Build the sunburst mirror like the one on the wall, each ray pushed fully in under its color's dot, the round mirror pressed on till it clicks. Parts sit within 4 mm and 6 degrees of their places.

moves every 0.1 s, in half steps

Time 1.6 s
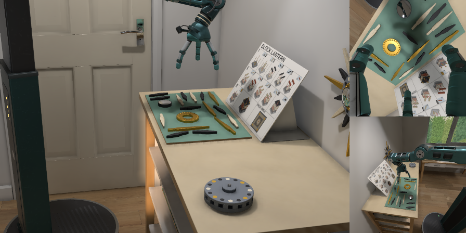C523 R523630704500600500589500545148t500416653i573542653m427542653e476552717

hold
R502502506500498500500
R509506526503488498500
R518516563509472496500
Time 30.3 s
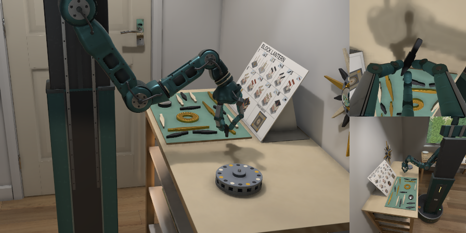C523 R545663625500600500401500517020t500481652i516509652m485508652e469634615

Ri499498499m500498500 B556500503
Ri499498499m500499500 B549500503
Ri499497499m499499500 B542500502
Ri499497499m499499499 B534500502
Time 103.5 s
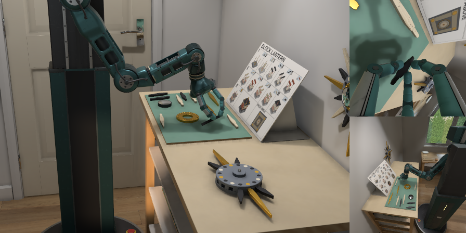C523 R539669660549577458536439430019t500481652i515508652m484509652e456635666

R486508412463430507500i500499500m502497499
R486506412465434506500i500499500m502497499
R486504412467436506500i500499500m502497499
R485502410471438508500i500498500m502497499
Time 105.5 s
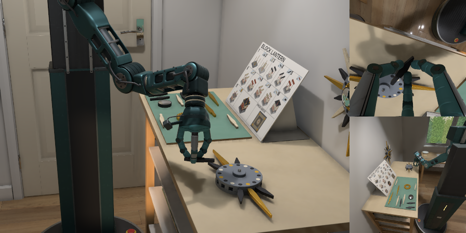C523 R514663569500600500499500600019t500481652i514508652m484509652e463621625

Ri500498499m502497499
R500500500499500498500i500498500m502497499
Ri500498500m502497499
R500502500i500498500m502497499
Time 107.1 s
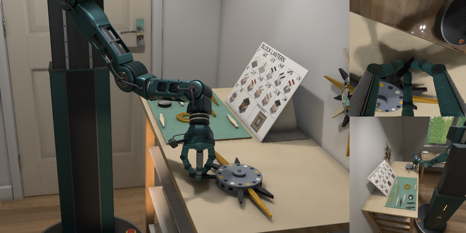C523 R519677568501600500498500600019t500481652i515508652m484509652e464620625

R532498500i500498500m502497499
R526498499i500498500m502497499
R514498500i500498500m502497499
Ri500498500m502497499
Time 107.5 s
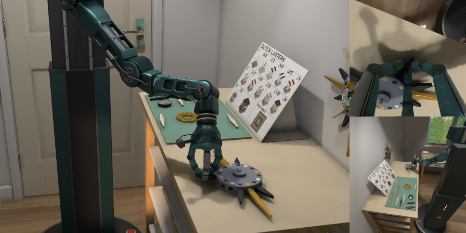C523 R524677568501600500498500600019t500481653i515509653m484509652e469615624

Ri500498499m502497499
R502500499i500498499m502497499
Ri500498499m502497498
Rt500503499i500498500m501498499
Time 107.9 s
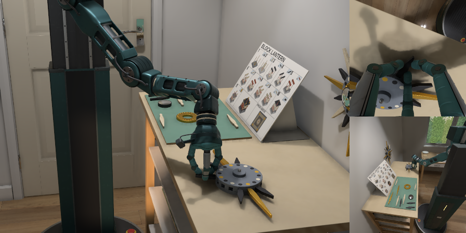C523 R524677568501600500498500600019t500481653i515509652m484509652e469615624

R503498500t500501500i500499500m500499500
R502494499t500499500i501500500m499500500
R502482499t500499500i501501500m499501500
R500472503500498500500t500501500i500500499m499500500
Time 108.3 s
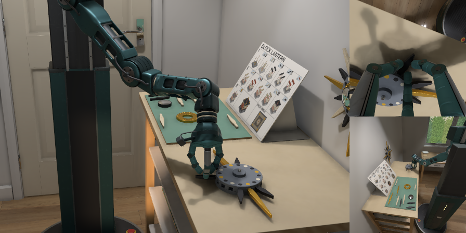C523 R524674568502600499498501600021t500480653i516509652m484509652e469615624

R500464517498496501500t500498500i503502500m497501500
R501460539498494501500t500497499i504502500m497502500
R502468575500488503500t500497500
R504480605501480504500
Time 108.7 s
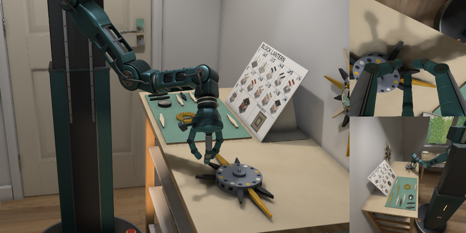C523 R525667580501600498491502600028t500477652i519511652m481511652e467620629

R504492623501476504500
R504498630503472505500
R501502629503470505500
R500502628502468503500
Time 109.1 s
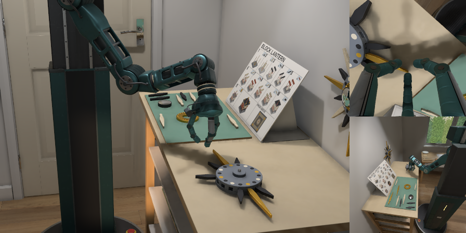C523 R525666607498600499470500595029t500477653i519511652m480511652e463629643

R499502629504466502500
R497502630504462502500
R496502628502460503500
R495500631501460502500
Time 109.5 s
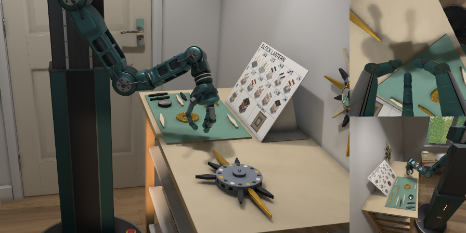C523 R525666635497600499444499583029t500477653i519511652m480511652e457634655

R496500628503458500500
R491500629504456502500
R489500626503456500500
R489500629503454500500
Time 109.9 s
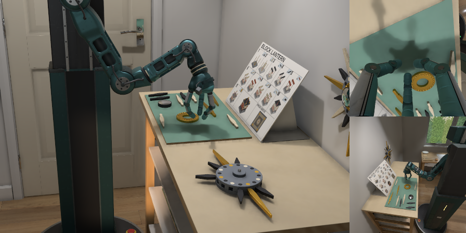C523 R523666663496600499420498560029t500477653i519511652m480511652e453637665

R488498627503452500500
R486498625503452500500
R485498626503452500500
R483496628503452500500
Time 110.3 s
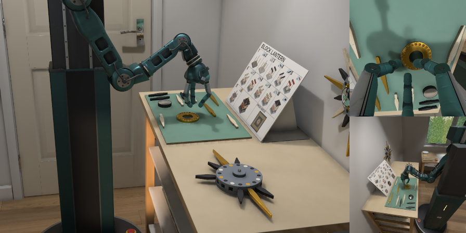C523 R520666691496600498404497528029t500477653i519511652m480511652e450637674

R480496627503452500500
R479496626502452499500
R478494627502454499500
R476494625503456498500
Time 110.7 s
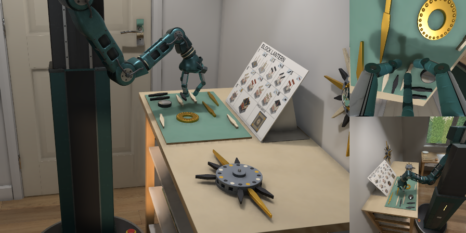C523 R516665719498600498400498493029t500477653i519511652m480511652e450635684

R476494618503458498500
R477494602503462498500
R483494576503472498500
R488496548503484498500
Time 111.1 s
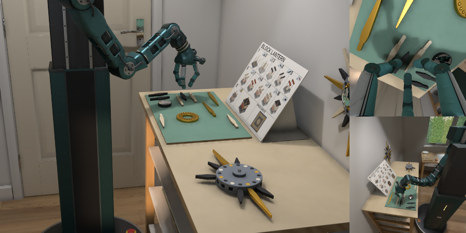C523 R512664739500600499405500468029t500477653i519511652m480511652e450632692

R494498522503492500500
hold
hold
hold
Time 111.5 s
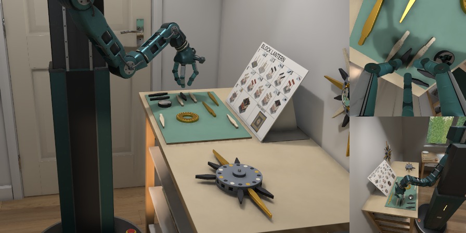C523 R511664740500600499406500466029t500477653i519511652m480511652e450631693

R500518500
R501536502
R502556499502502499500
R502566499
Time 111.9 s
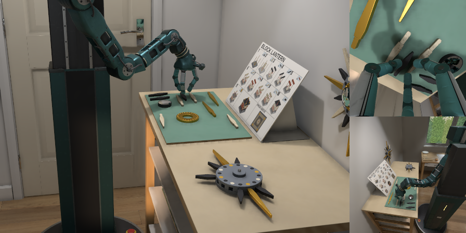C523 R512673740500600500406500467029t500477653i519511652m480511652e449632692

R502556499
R500534500
R499516498
hold
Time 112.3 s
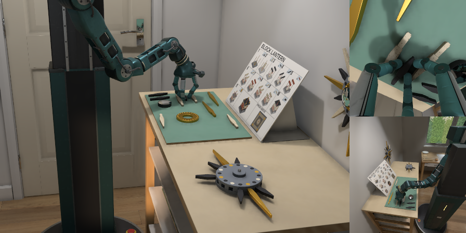C523 R512679740501600501406501467028t500478653i519511652m481511652e447634691

hold
Rt500503500i498499500m502499500
Rt500505500i497498500m504498500
Rt500505500
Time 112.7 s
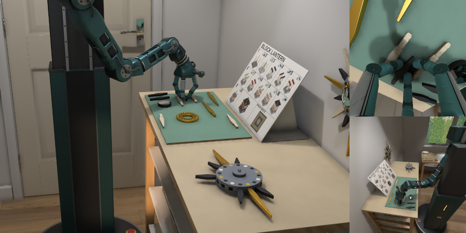C523 R512678741501600501406501467023t500480653i517510652m482510652e447634691

Rt500505499i496498500m504498500
Rt500500499i496498500m499500500
Rt500502499i499499499m502499499
Rt500504499i498499499m504498499
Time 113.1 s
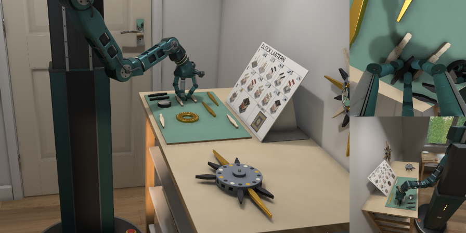C523 R512679740501600501406501467021t500481653i515509652m483510652e447634691

Rt500505499i499500499m504498499
Rt500504499
hold
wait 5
R500490500
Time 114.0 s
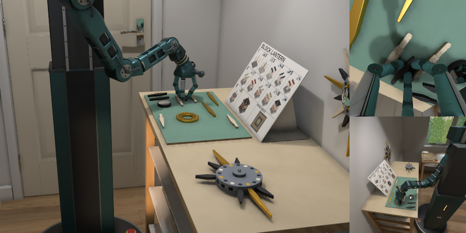C523 R512678740501600501406501467020t500481653i515509652m484509652e447634691

R499474496
R502462472503506500500
R501464440504514502500
R500472404502520503500
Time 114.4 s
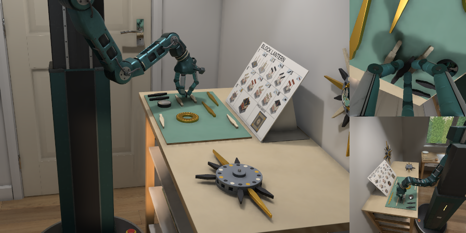C523 R512671732500600502404501473020t500481653i515509652m484509652e447635688

R501482381500524503500m502497498
R500488372497526502500m502497498
R500492372495528503500m502497499
R498494374496530505500i500499500m502497499
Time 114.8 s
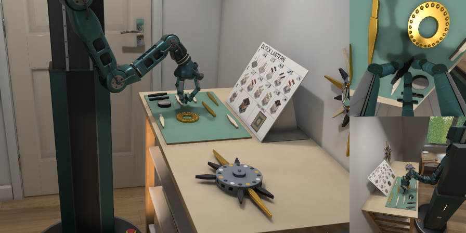C523 R512669704498600502400498493020t500481653i515509652m484509652e443639676

R497494372496532505500i500499500m502497499
R496494370497534502500i500499500m503497499
R495494369496536501500m502497499
R491494371496536501500m502497499
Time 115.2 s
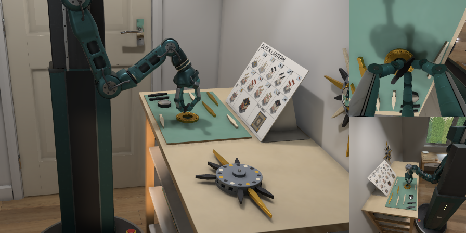C523 R510667676497600501402497519020t500481653i516509652m484509652e439642667

R490492372497538502500m502497498
R490492372497538502500m502497498
R490492372497538500500i500499500m502497499
R489492371496540498500i500499500m502497499
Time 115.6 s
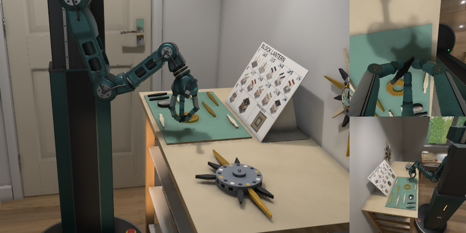C523 R508666649497600501411497546020t500481653i516509652m484509652e438642661

R485490373496540498500m502497499
R484488381498536497500i500499500m502497499
R486490394498532497500i500499500m502497499
R490494421496522498500i500499500m502497499
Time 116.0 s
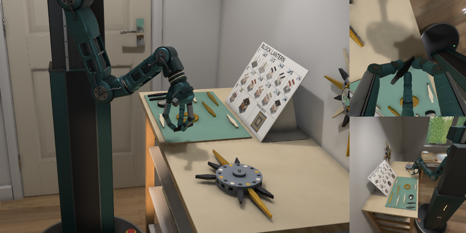C523 R504664624499600501426499568021t500481653i516509652m484509652e439642654

R494496450497514500500i500499499m502497498
R497496475i500499499m502497498
R498498494499502498500i500499500m502497499
Ri500499500m502497499
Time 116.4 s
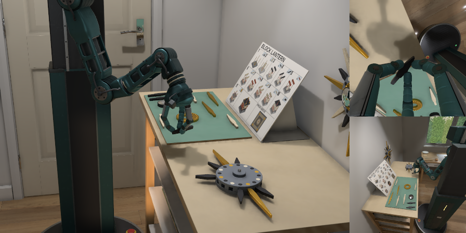C523 R503663620500600500429500571021t500481653i516509652m484509652e440641652

Ri500499500m502497499
Ri500499500m502497499
Ri500499500m502497499
Ri500499500m502497499 B503500500
Rt500504498i500499500m502497499 B511500500
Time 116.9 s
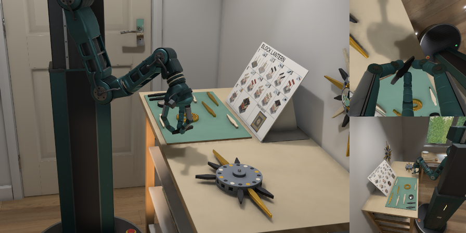C523 R503663620500600500429500571021t500481653i516509652m484509652e439642652

R500500497i500499499m502497499 B522500501
Ri500499499m502497499 B533500502
Ri500499500m502497499 B544500503
Ri500499500m502497499 B553500503
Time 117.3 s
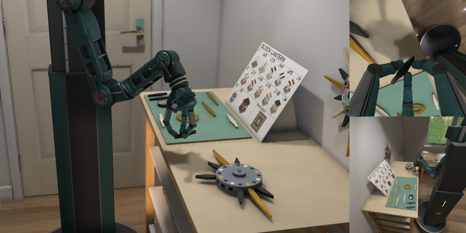C523 R506663607500600499429500570020t500482652i516509651m484509652e442642639

Ri500499500m502497499 B559500504
Ri500499500m502497499 B563500504
Ri500499500m502497499 B565500504
Ri500499500m502497499 B566500504
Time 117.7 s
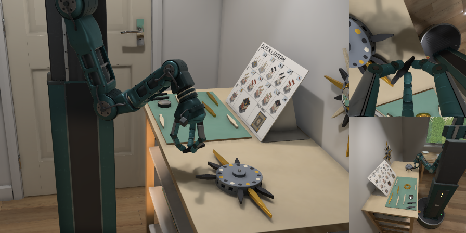C523 R512663581500600500428500570021t500482652i516509652m484509652e448641613

Ri500499500m502497499 B565500505
Ri500498500m502497499 B561500504
Ri500498500m502497499 B554500503
Ri500498500m503497499 B547500503
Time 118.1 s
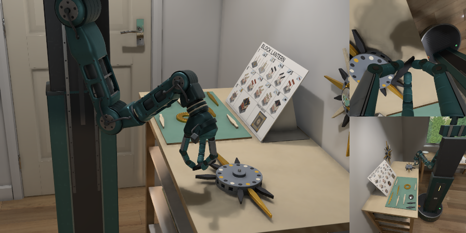C523 R519663556500600500427500569021t500482652i516509652m484509652e454641587

Ri500499500m503497499 B537500503
Ri500499500m502497499 B527500502
Ri500498500m502497499 B516500501
Ri500498500m502497499
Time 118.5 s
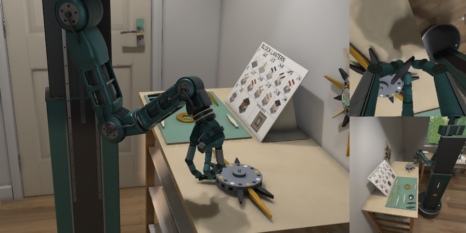C523 R522663544500600500427500568021t500482652i516509652m484509652e457641575

Ri500498500m502497499
Ri500498499m502497498
Ri500498499m502497498
Ri500498500m502497499
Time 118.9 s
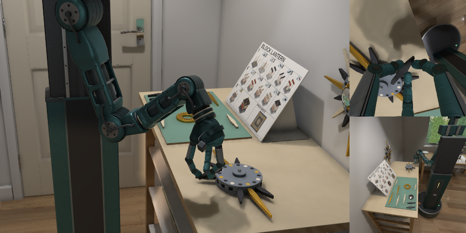C523 R522663545500600500427500568020t500482652i516509652m484509652e457641575

Ri500499500m502497499
Ri500498500m502497499
Ri500498500m503497499
Ri500498499m503497499
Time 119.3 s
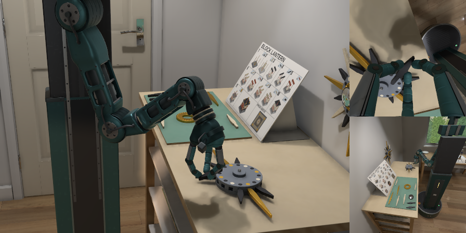C523 R522663545500600500427500568020t500482652i516509652m484509652e457641575

Ri500498499m503497499
R500506497i500498500m502497499
R500520493i500498500m502497499
R500536490i500498500m502497499
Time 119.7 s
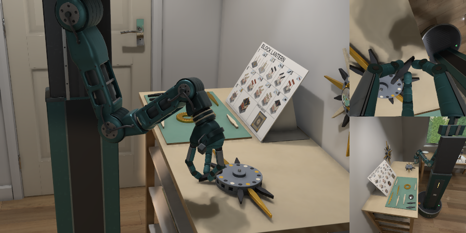C523 R522665544500600500427500568020t500482652i516509652m484509652e456642575

R500552493i500498499m502497498
R499556496i500498499m503497498
R500542497i500498499m503497498
R503524500i500498500m502497499
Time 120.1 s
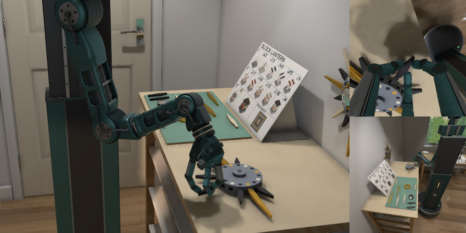C523 R522675543499600500427500568020t500482652i516509652m484509652e452643576

R506510505i500498500m502497499
R509502509i500498500m502497499
R511498509i500498500m502497499
R513500511i500498500m503497499
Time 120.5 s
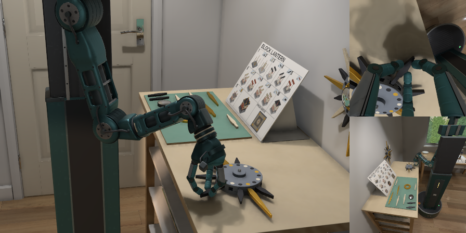C523 R524677544500600500427500568020t500482652i516509652m484509652e453643576

R519500516i500498500m503497499
R523500523i500498500m503497499
R522500521i500498499m502497498
R518500514i500498499m502497498
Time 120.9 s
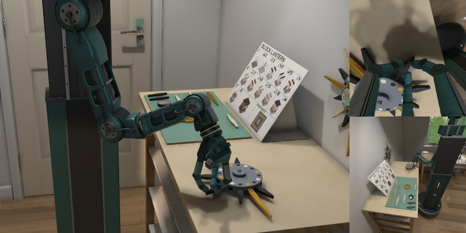C523 R528677548500600500427500568020t500482652i516509652m484509652e456642577

Ri500498499m502497498
R501498502i500498500m502497499
Ri500498500m502497499
Ri500498500m502497499
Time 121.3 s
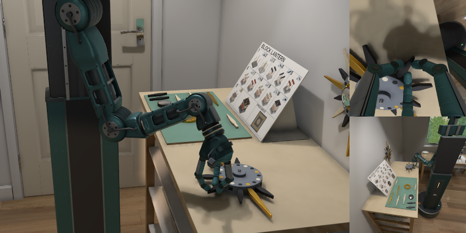C523 R529677549500600500427500568020t500481653i516509652m484509652e457642577

Ri500498500m502497499
Ri500498500m502497499
R501500502i500498499m502497499
Ri500498499m502497499
Ri500498499m502497499
Ri500498500m502498499
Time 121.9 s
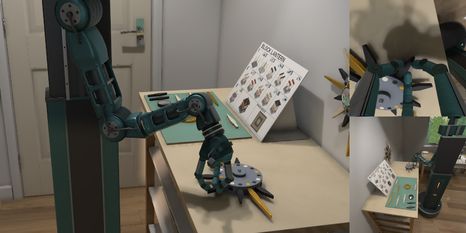C523 R529677549500600500427500568020t500481653i516509652m484509652e457642577

R501500502i500498500m502498499
Rt500503499i500498500m501498499
R501498502t500501500i500499500m501499500
R501496502t500499500m499500500
R501486502i501501500m499501500
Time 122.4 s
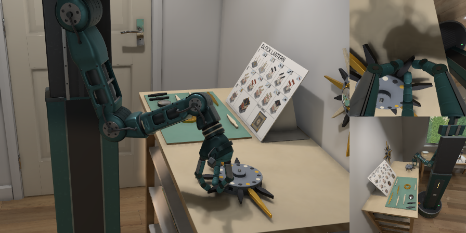C523 R529676549500600500427500568022t500480653i516509652m484509652e457642577

R501474502500502500500t500501500i500500499m501500500
R499464508501514502500t500499500i501501500m499500500
R498458521501528502500t500497500i503502500m497502500
R497460547501544502500i503502501
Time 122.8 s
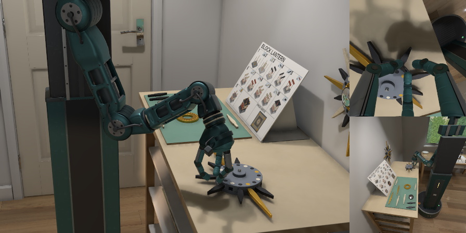C523 R529668553500600500438499578025t500479653i518510652m482510652e460641577

R496462574501556502500
R495472572500550500500
R496484552499534498500
R495494528500518500500
